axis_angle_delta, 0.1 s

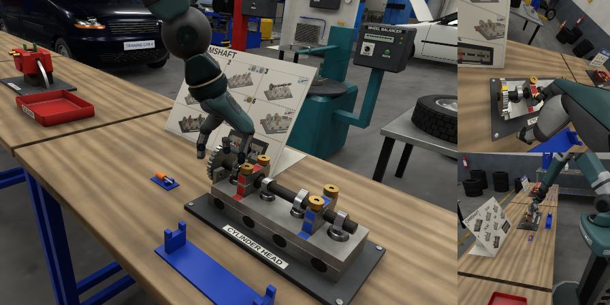R 422 -372 988, -6 23 -97, 54 -81 -22, 37, tips 15 10 124, 15 79 125, 6 44 74. Base. Camera -37 -678 1279, 76 48 -45, 56 -82 7

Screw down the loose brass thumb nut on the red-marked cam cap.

position: 2.7 -0.8 -0.1; rotation: 0.00 0.00 1.00 1.5; gripper: 3.4; thumb: 0.0 0.6 0.0; index: 0.1 -0.5 0.0; middle: 0.0 0.0 0.0
base: 0.0 0.0 0.0
